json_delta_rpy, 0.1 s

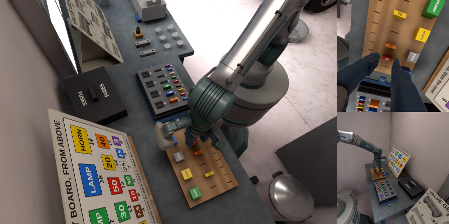R 434 290 930, 0 0 -100, 99 14 0, 34. Camera 602 475 1524, -19 -45 -88, -96 26 7

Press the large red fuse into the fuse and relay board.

{"arm": {"position": {"x": 0.0, "y": -0.1, "z": -2.5}}}
